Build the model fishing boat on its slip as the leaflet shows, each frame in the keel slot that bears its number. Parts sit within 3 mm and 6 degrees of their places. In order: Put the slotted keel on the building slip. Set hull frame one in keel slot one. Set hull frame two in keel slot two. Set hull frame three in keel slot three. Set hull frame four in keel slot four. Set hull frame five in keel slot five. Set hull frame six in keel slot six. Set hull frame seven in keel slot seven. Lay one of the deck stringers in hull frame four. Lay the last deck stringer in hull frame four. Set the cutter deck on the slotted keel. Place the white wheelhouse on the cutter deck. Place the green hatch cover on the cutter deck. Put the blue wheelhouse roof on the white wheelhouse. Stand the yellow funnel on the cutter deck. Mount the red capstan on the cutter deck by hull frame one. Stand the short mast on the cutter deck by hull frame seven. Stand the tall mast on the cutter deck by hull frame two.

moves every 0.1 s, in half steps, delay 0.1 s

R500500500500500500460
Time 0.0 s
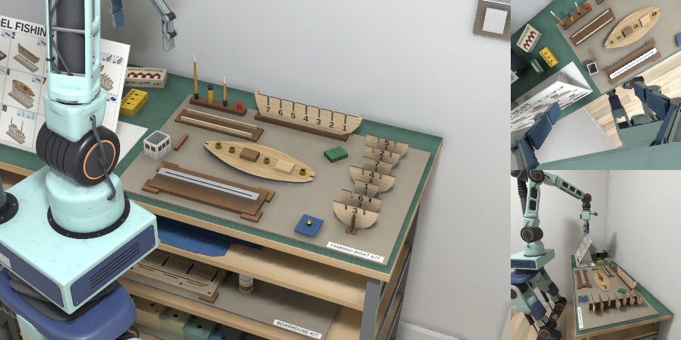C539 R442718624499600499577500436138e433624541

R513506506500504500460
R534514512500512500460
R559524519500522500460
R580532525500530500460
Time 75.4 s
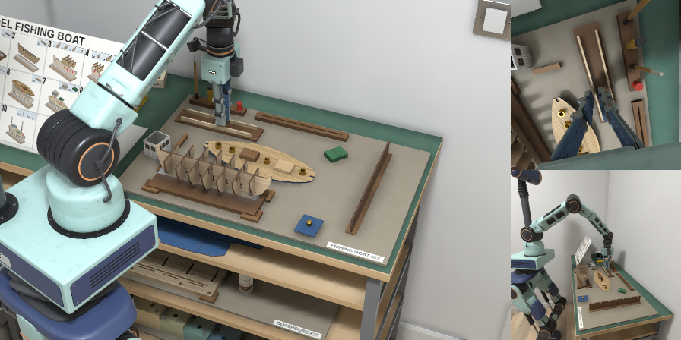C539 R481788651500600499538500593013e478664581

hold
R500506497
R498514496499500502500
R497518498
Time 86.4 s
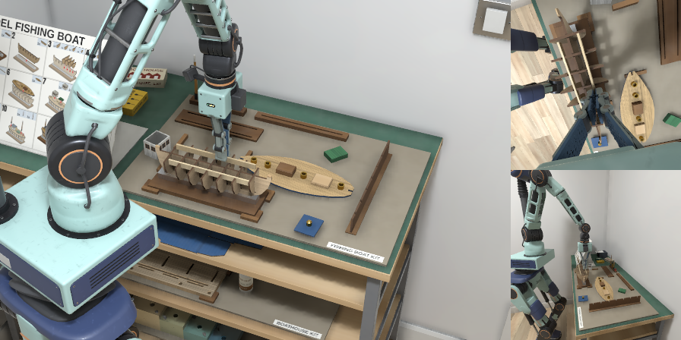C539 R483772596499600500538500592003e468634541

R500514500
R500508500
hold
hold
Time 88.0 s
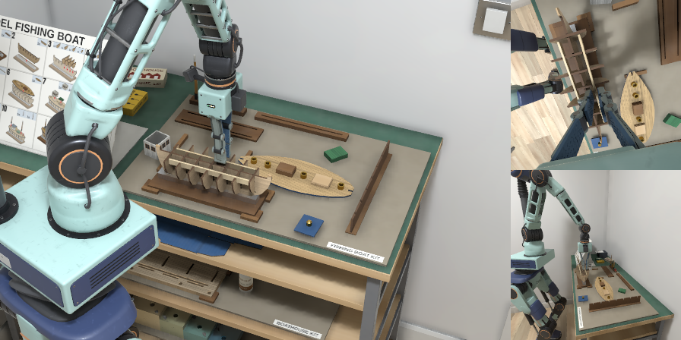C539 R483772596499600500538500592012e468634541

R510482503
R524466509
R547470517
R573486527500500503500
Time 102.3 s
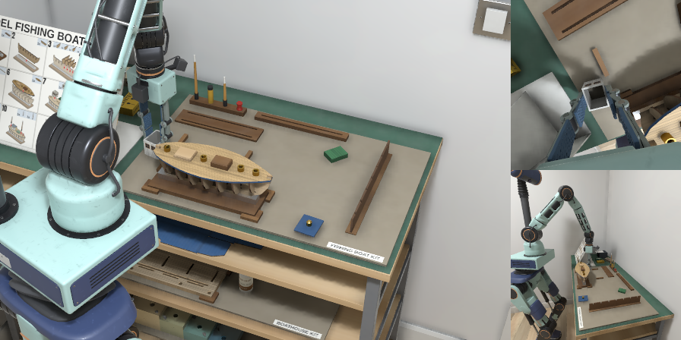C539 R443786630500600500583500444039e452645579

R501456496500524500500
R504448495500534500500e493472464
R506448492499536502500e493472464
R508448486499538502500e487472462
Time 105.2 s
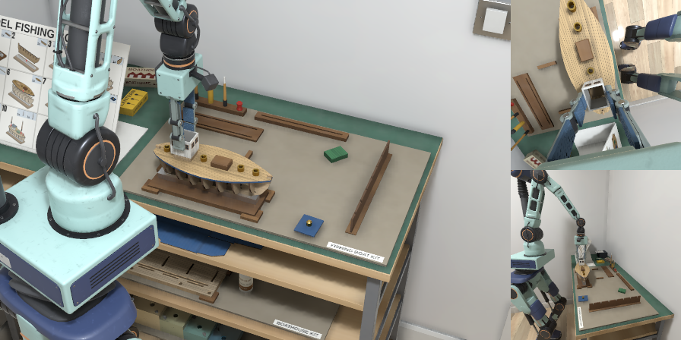C539 R463763599500600499461499408039e441626546

R500514500
R500508500
hold
hold
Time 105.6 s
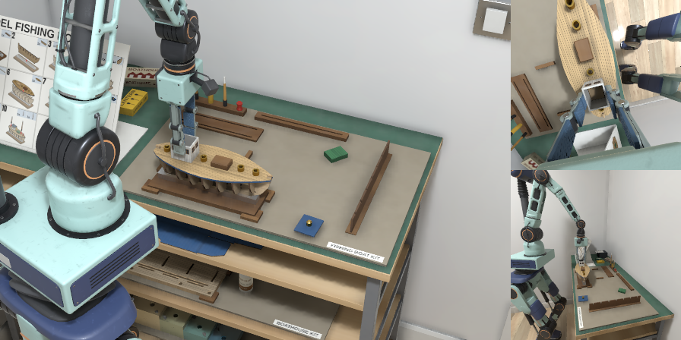C539 R463766599500600499461499408039e443627548

R500502500500500500510
hold
hold
R500500500
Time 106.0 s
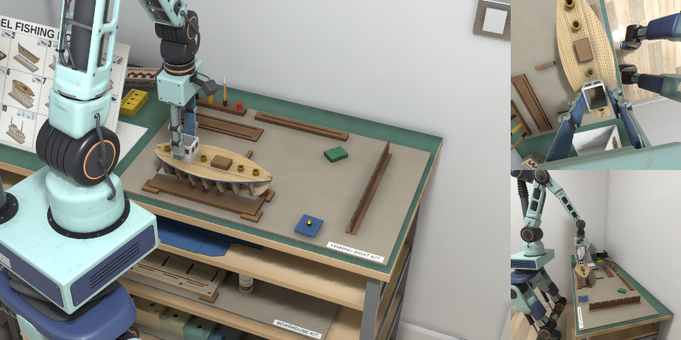C539 R463766599500600499461499408050e443627548

R500496500
R500476500
R504458501500498500500
R529452508500490500500
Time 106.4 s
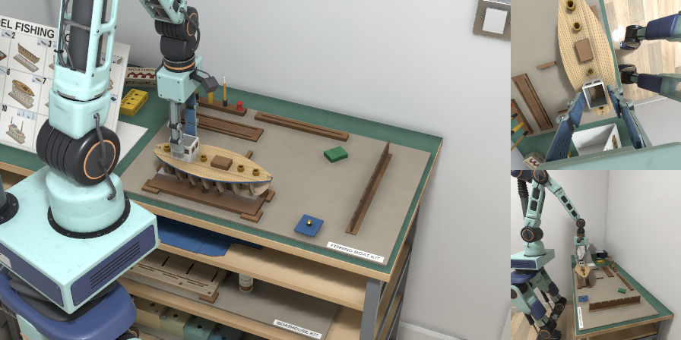C539 R464761599500600499461499408049e440626545

R559460519498480499500
R583482528498476499500
R593506531500474500500
R597520532500474500500
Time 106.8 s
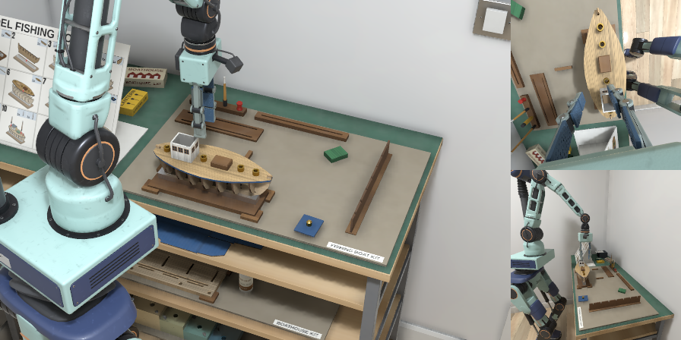C539 R477756603500600499475499403049e443626546

R596522531500474500500
R595522532501474498500
R595522532501476498500e568538526
R596522531501474498500
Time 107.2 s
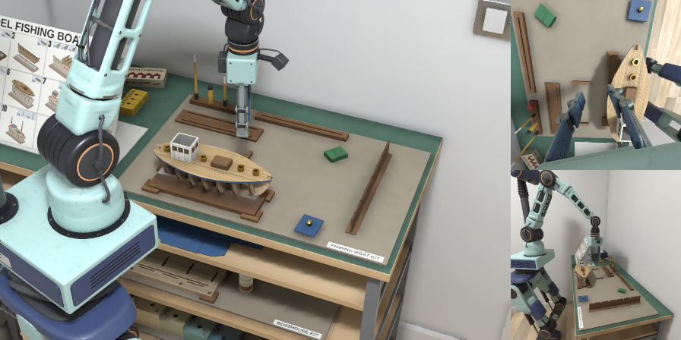C539 R500762611499600499496499400049e462635556

R597522532501474498500
R595522532501474498500
R595522532501474498500
R595524532501474498500
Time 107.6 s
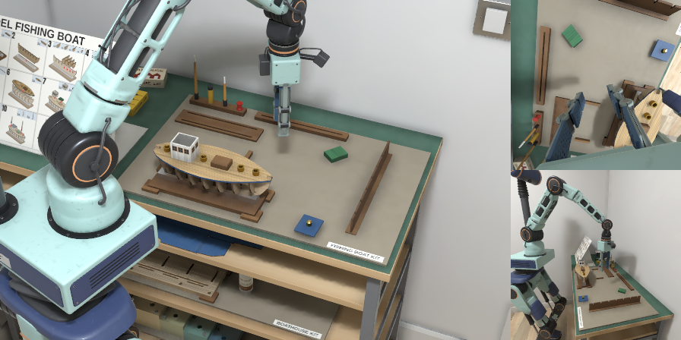C539 R521766618499600499516499401049e476647561

R595528532501476498500
R592534530501476498500
R588542527502474497500
R572556525502476497500
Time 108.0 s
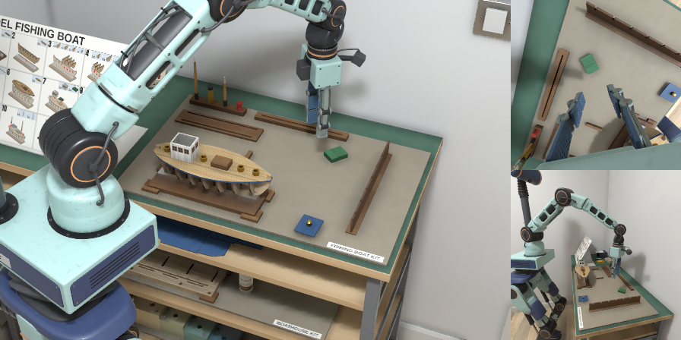C539 R538773624499600499532499405049e486658566

R553564520501478498500
R533562513501482498500
R515550507501488498500
R503528502
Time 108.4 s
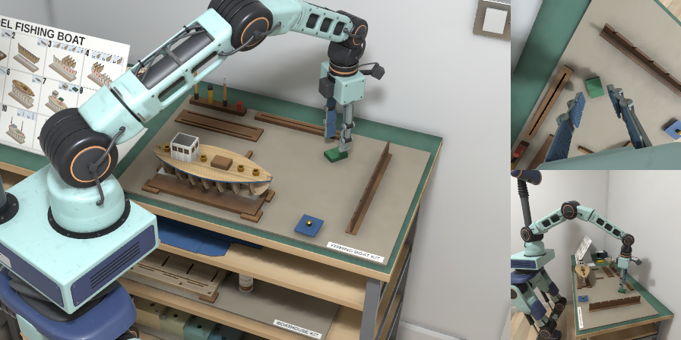C539 R549786627499600499546500411049e495675570

R500508500500498497500
hold
R499500502501500498500
hold
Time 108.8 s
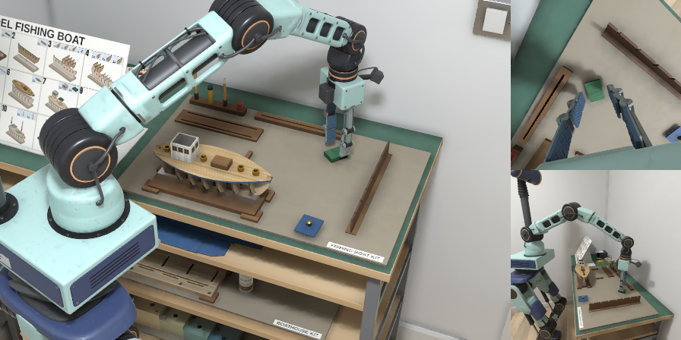C539 R549788627500600499548499412049e496677571

hold
R500512500
R499526502500500503500
R499530502
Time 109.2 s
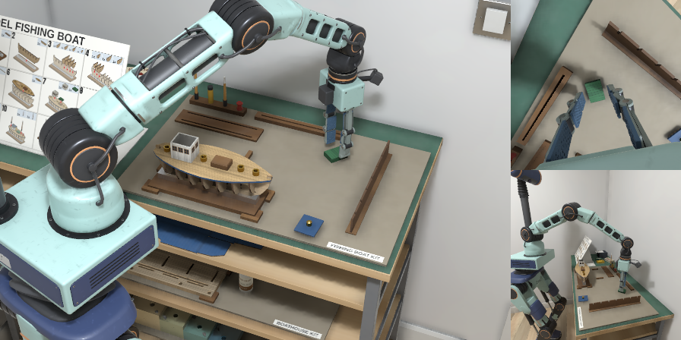C539 R549790627499600500548500412049e496678571

R500526500
R500512500
R500504500
hold
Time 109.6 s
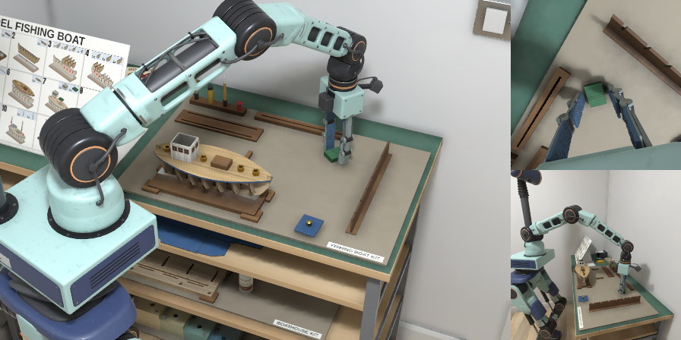C539 R549794627499600500548500412049e497680571

hold
R500500500500500500460
R500500500500500500460
R500500500500500500460
R500500500500500500463
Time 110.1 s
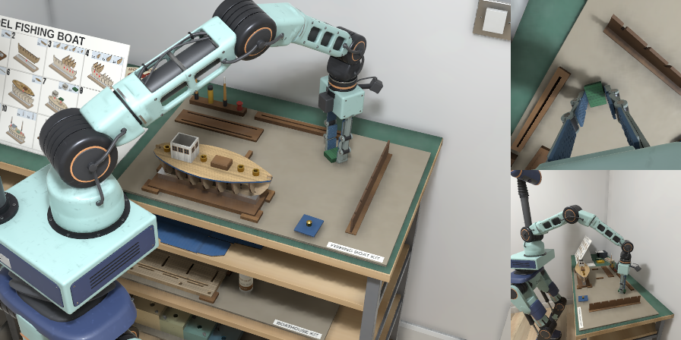C539 R549794627499600500548500412033e497680571

hold
hold
R500494500
R500482500
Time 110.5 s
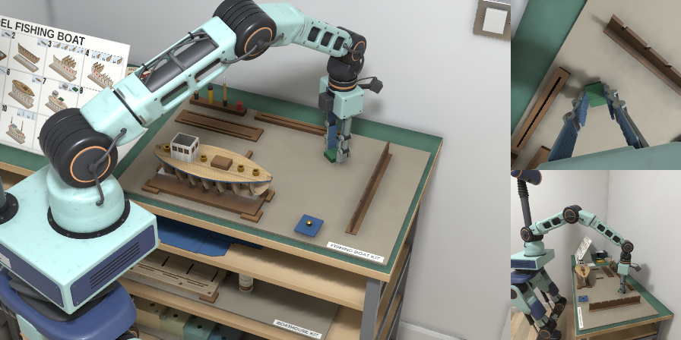C539 R549794627499600500548500412033e497680571

R492460497500506500500
R480434489500516500500e485444480
R459424478500526500500
R437428463499532502500
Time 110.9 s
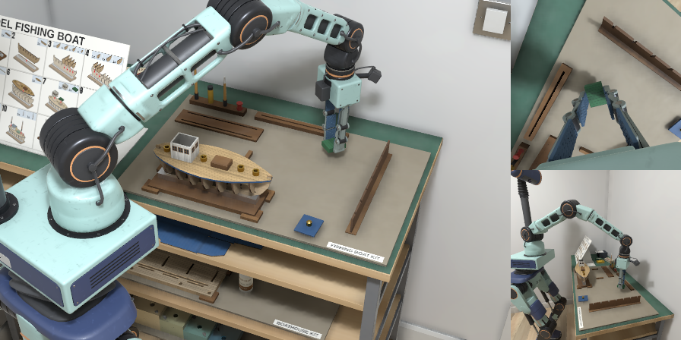C539 R546783626500600500541500409033e495673569

R419442454499532502500
R411456452499532502500
R407466449499534502500
R406472448499534502500
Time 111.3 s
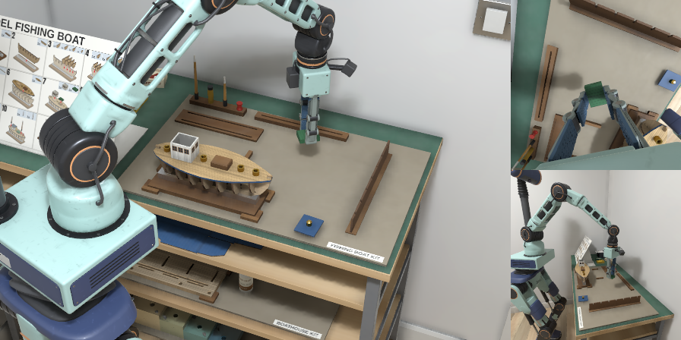C539 R528772616500600501517501401033e483653562

R404476447499532502500
R403476445498532503500
R404476447498532503500
R404474447499532502500
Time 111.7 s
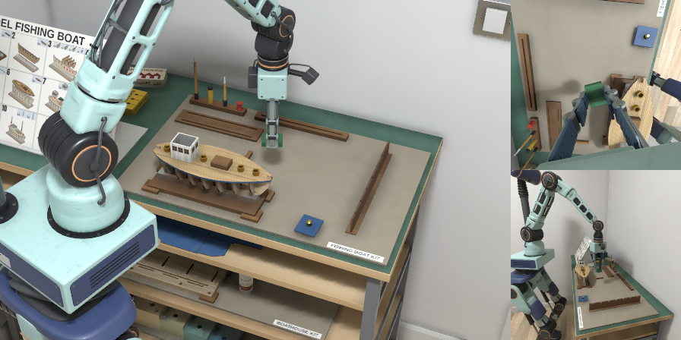C539 R508766604500600500492500400033e467638555

R406478448499532502500
R410482449499532502500
R426498459499528502500
R450520473499520502500
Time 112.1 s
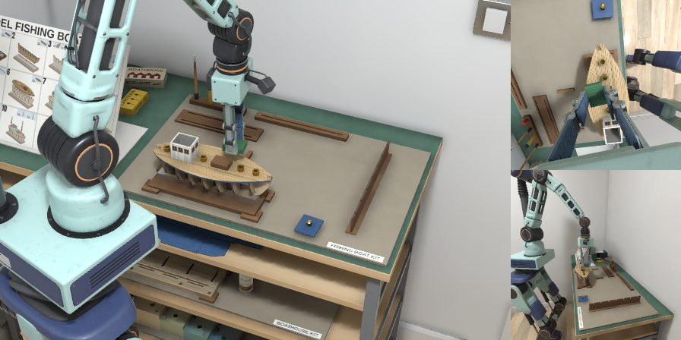C539 R486762592501600500467501406033e448627545

R474526487499512502500
R491516495
hold
hold
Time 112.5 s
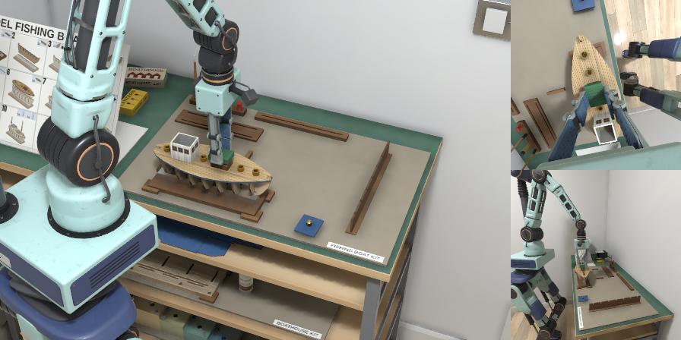C539 R483765590500600500462500408033e448627546

hold
R500502503500500503500
R499508504499500504500
R500514503
R500516503
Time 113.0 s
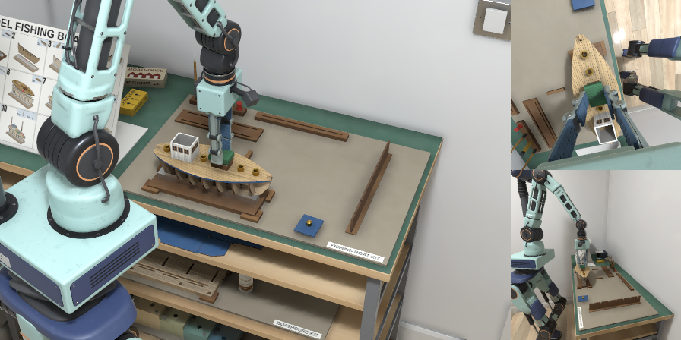C539 R483767591498600499461499408033e450628548

R500516500
R500514500
R500508500
hold
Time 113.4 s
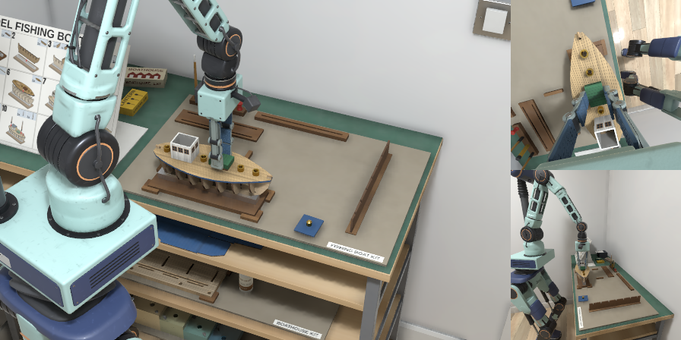C539 R483770591498600499462499408033e452629549

hold
R500500500502500501510
hold
R500500500500500500500
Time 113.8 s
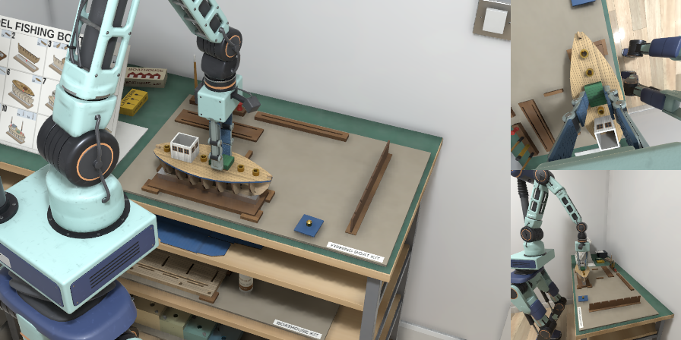C539 R483770591498600500462499408041e452629549

hold
R500498500
R500486500
R503470500500498500500
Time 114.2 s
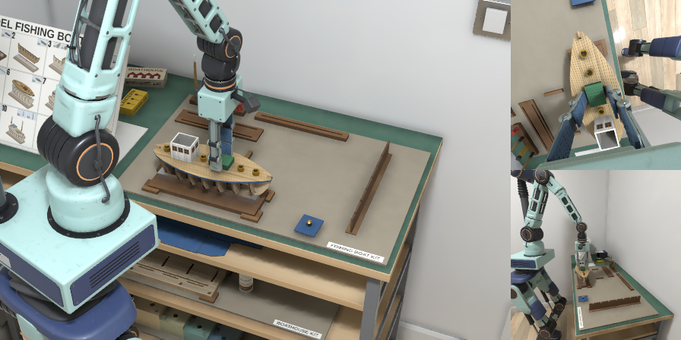C539 R483770591498600500462499408043e452629549

R512456494500486500500
R524450486500472500500
R539462477500464500500
R551480472500462500500
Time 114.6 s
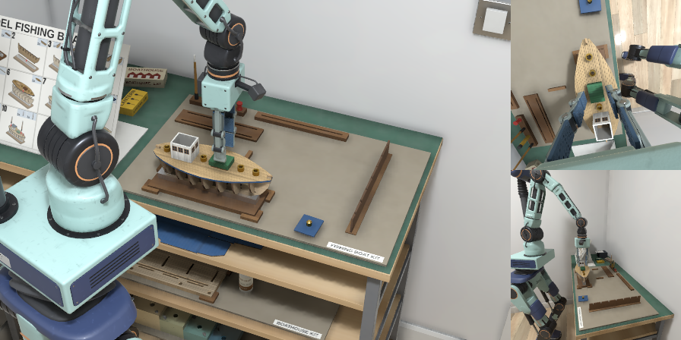C539 R487760589498600500475500403043e448626542

R559494468498462499500
R559502468498464499500
R558508469498464499500
R559512468500464500500e539512490
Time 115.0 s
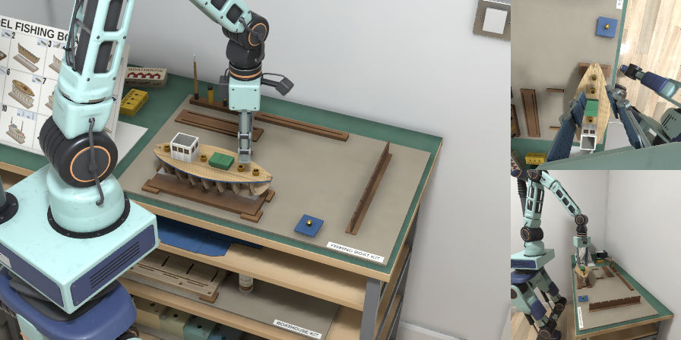C539 R498759583499600500500500400043e451627541

R559512468500464500500
R557514467498464499500
R555518470500464497500
R556522471501464498500
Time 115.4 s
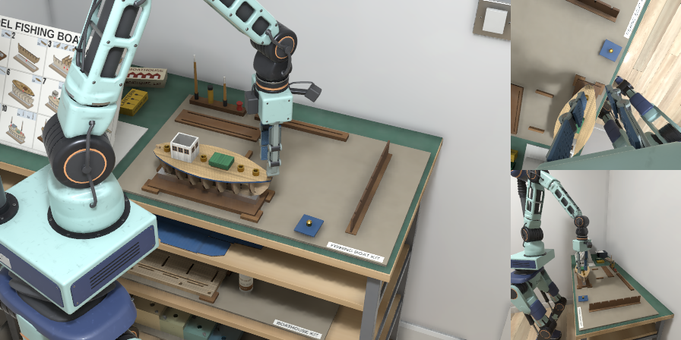C539 R510761576498600499527500404043e460630539

R554526471501462498500
R550532473498464499500
R546538475498464499500
R542546477501464498500
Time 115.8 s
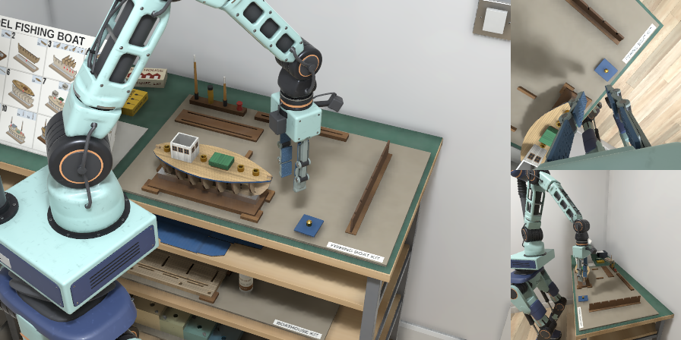C539 R522767570499600500552500415043e470634538

R532554482501464498500
R524558489500464497500
R513556493500468497500
R507550495500476500500
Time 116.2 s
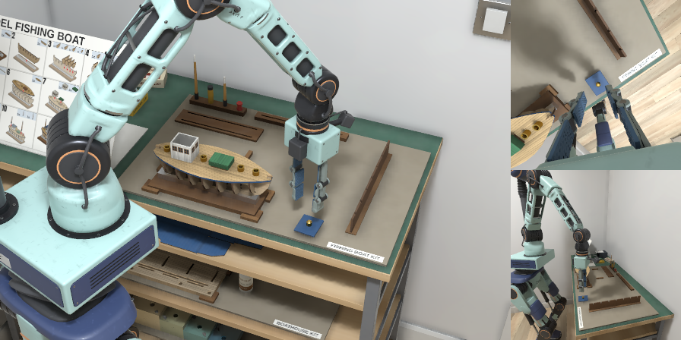C539 R529780566499600500576500435043e483643537

R501528498500488500500
R500510500
hold
R500500500
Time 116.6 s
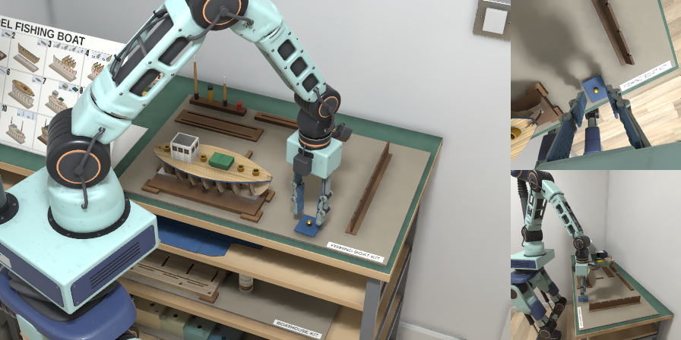C539 R530785566499600500581501441043e485645537

R500502500
R500514500
R500526500
R500530500502500501500
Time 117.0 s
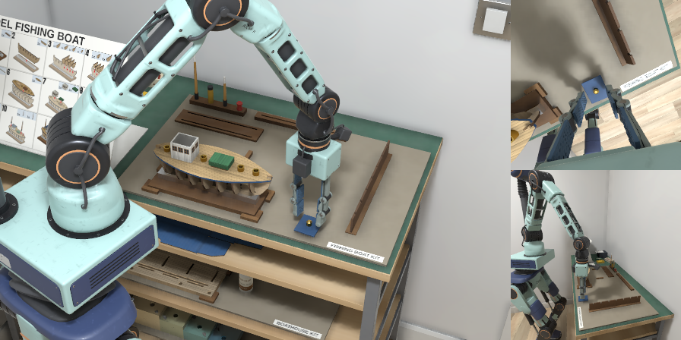C539 R530788566499600500581501441043e487647538

R500524500
R500512500
R500504500
hold
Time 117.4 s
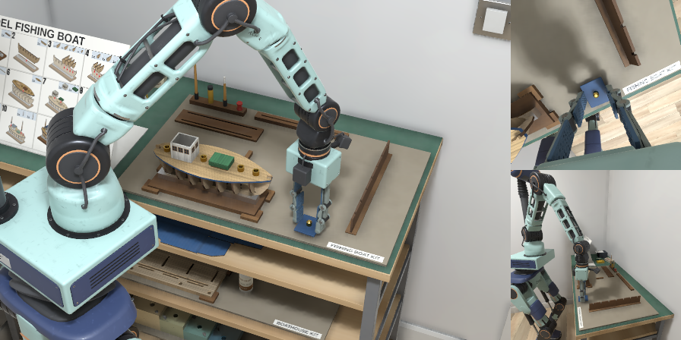C539 R530791566499600500581501441043e489649538

hold
R500502500500500500490
R500502500500500500490
R500502500500500500490
R499502502499500502464
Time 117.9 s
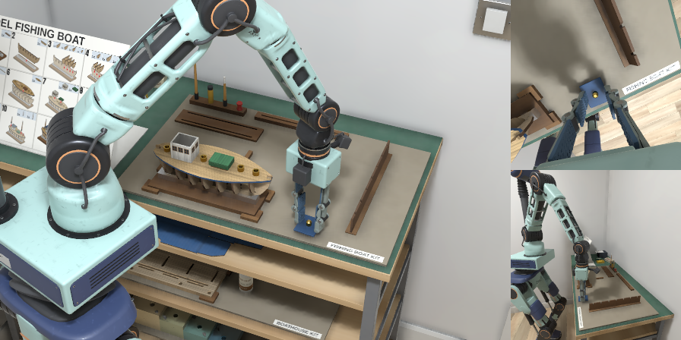C539 R530791565499600500581501441033e489648538

hold
hold
hold
hold
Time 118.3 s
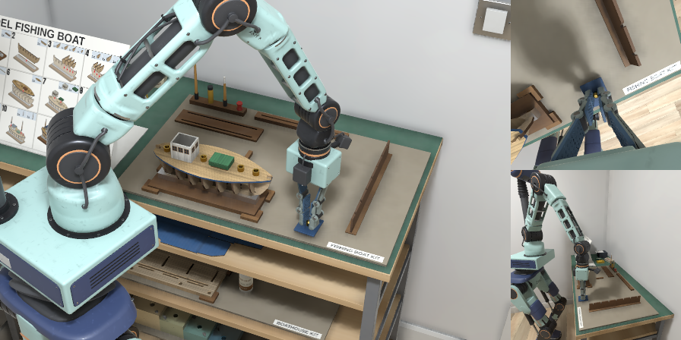C539 R530791566498600500581501441011e489649538

hold
hold
R500494500
R501482498
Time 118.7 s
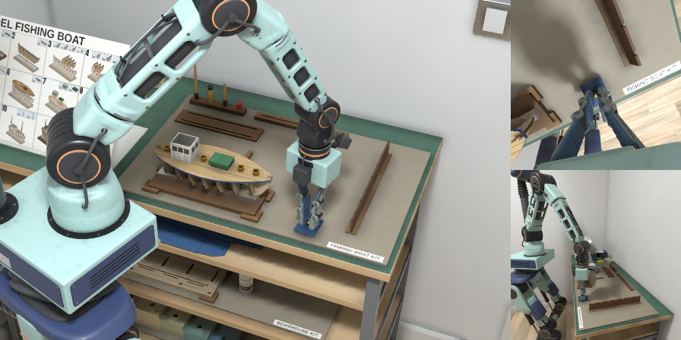C539 R530791566498600500581501441010e489649538

R500462500501508498500
R496440502500522500500
R488424506500534500500
R478422511500538500500
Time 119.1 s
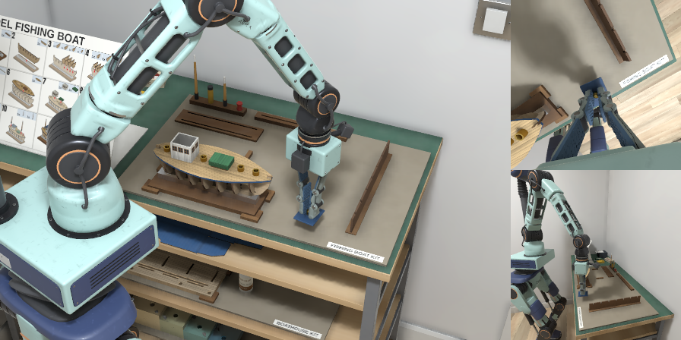C539 R529781566499600500574501432010e484644537

R466428517500538500500e443460495
R457434522500538503500e441462497
R449444526500536503500
R442454531500536500500
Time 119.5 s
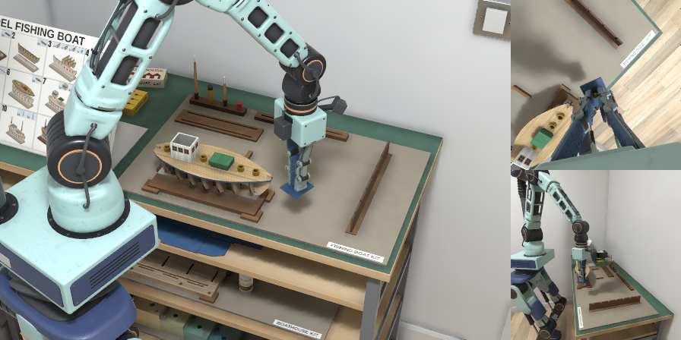C539 R522766570499600501551501414010e470634537

R435466533500538500500
R429474535500538503500
R429480535500536503500
R427484537500538503500
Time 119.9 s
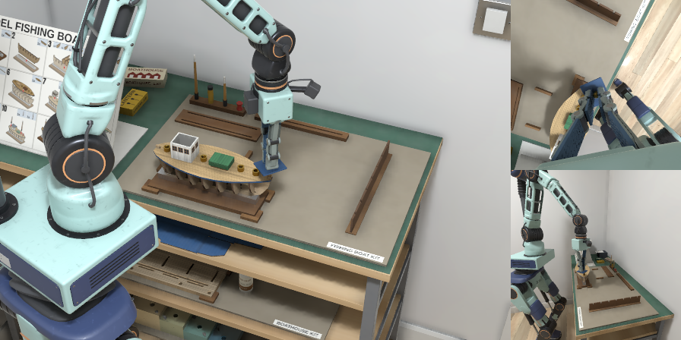C539 R507759577500600500525500403010e457629538

R427486537500538500500
R427486537500538500500
R426486538502538501500
R427488537500538503500
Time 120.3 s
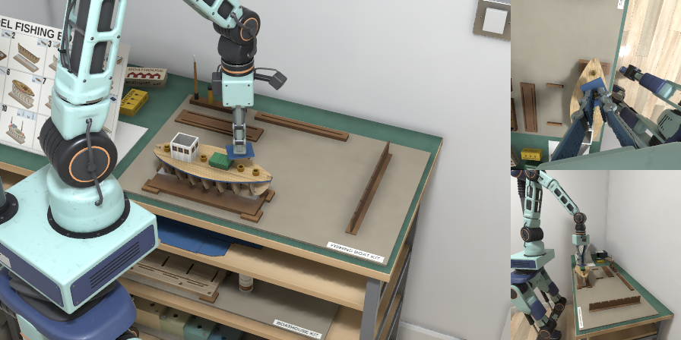C539 R491755585500600500497500400010e447626539

R427488537500538503500
R426486538502538501500
R426488538502538501500
R427492537500538500500
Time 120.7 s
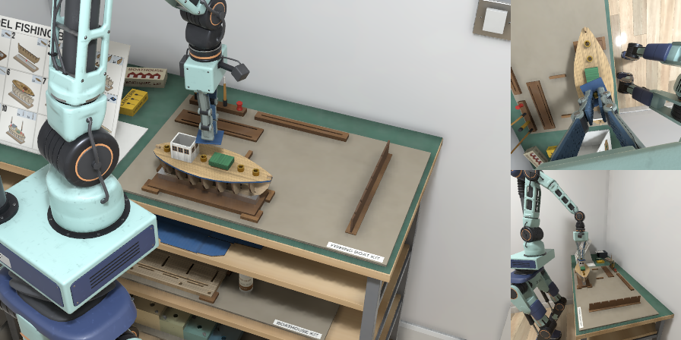C539 R473752594500600500465500406010e438624538

R438506533500534503500
R457524522500526503500
R477528513500518503500
R491516505
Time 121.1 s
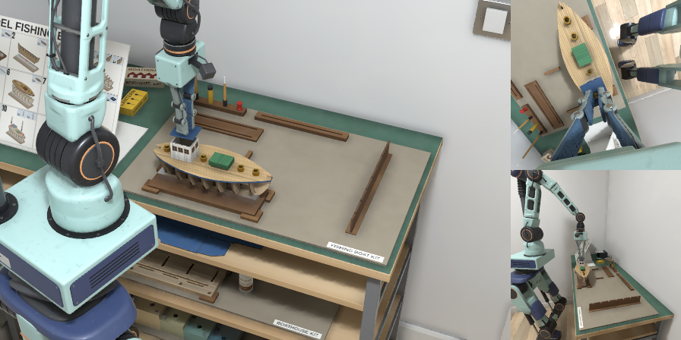C539 R464755599500600499448499414010e438624540

hold
hold
hold
R502504501500502497500
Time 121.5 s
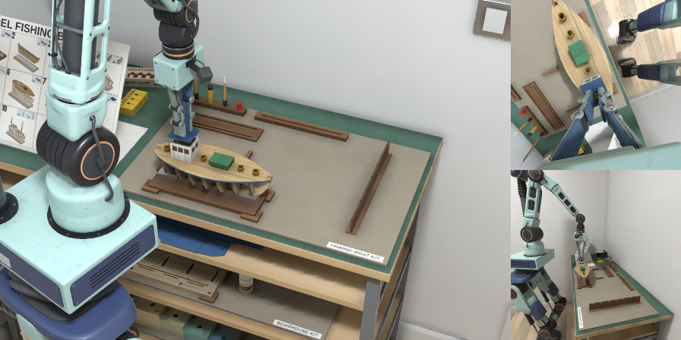C539 R463756599499600500447499415010e438625541

R502508501
R500512500
R500512500
R500514500
